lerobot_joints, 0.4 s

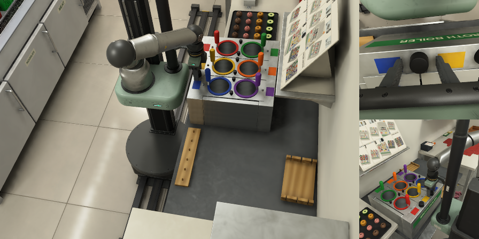R joints -13 46 103 140 -51 65 -120, 22 293 207, 1 0 -100, -100 1 -1, 60. Torso joints 463. Base. Camera 1207 606 1501, -56 -21 -80, -21 97 -11
{"j1.pos": -12.8, "j2.pos": 45.8, "j3.pos": 102.8, "j4.pos": 140.2, "j5.pos": -51.0, "j6.pos": 64.7, "j7.pos": -120.4, "grip.pos": 54, "t1.pos": 463.4, "forward.pos": 0.0, "left.pos": 0.0, "turn_left.pos": 0.0}

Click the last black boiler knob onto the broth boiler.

{"j1.pos": -10.0, "j2.pos": 46.1, "j3.pos": 108.2, "j4.pos": 138.0, "j5.pos": -47.4, "j6.pos": 69.0, "j7.pos": -122.5, "grip.pos": 54, "t1.pos": 463.3, "forward.pos": 0.0, "left.pos": 0.0, "turn_left.pos": 0.0}
